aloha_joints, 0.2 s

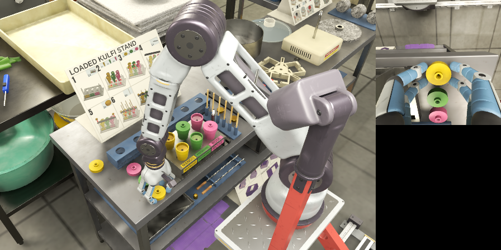R joints -30 38 130 0 13 -60, 588 203 15, 0 0 -100, 0 100 0, 43, tips 18 -29 147, 18 31 146, -18 30 146, -18 -31 146. Torso joints 503. Camera 36 609 992, 51 -50 -70, -70 -72 0
[-0.518, 0.660, 2.264, -0.004, 0.221, -1.049, 0.34, 0.018, -0.029, 0.147, 0.018, 0.031, 0.146, -0.018, 0.030, 0.146, -0.018, -0.031, 0.146, 0.503]

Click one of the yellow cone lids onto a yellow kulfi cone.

[-0.518, 0.665, 2.263, -0.004, 0.218, -1.050, 0.19, 0.018, -0.024, 0.147, 0.018, 0.027, 0.146, -0.018, 0.026, 0.146, -0.018, -0.026, 0.146, 0.503]
